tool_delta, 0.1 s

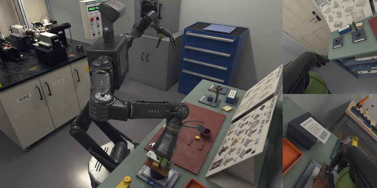R 95 664 526, 1 100 0, -56 1 -83, 0, tips 14 35 106, 19 54 107, 7 45 63, -10 43 56, -22 42 51. L 165 469 1377, 0 100 0, -99 0 15, 96, tips 15 12 123, 21 -106 124, 4 -106 125, -13 -107 122, -28 -104 102. Base. Camera 775, -1 53 85, 100 1 0

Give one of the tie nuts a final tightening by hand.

R501498501499499542500t505506497i501494496m500500500r500500500l501499501 L500500500500500500500t500500500 B500500500
